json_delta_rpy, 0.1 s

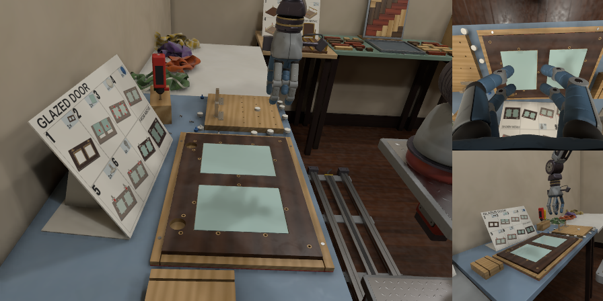R 653 -102 1058, 0 0 -100, 0 100 0, 43, tips 19 -30 146, 18 30 147, -18 30 147, -18 -30 147. Base. Camera 800 653 1356, -3 -85 -53, -100 0 5

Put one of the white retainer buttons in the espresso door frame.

{"arm": {"grip": 0.35}, "base": {"forward": 0.0, "left": -2.9, "turn_left": 0.0}}
